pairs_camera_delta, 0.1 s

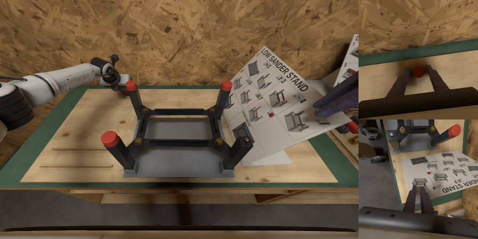R 339 -26 306, 8 45 89, 27 -87 41, 13. L -293 -162 753, 1 14 99, 100 0 -1, 56. Base. Head 0 50. Camera 504, 0 -64 -77

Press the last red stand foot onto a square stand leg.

L: position x=+0 y=+0 z=+0 grip=-40 | base forward=+0 left=+0 turn_left=+0.0
